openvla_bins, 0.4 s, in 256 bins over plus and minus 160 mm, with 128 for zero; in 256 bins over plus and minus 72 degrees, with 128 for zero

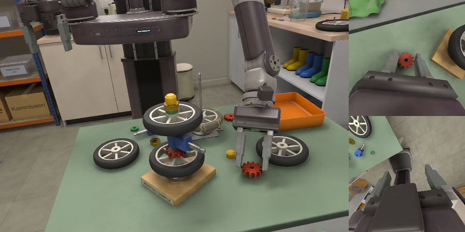R -353 -197 755, 9 89 45, -99 2 16, 94. L 166 102 565, -16 97 -19, -93 -8 35, 43. Camera 394, -9 -89 -45

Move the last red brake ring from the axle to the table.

128 128 128 128 128 128 255 129 137 133 128 128 128 27
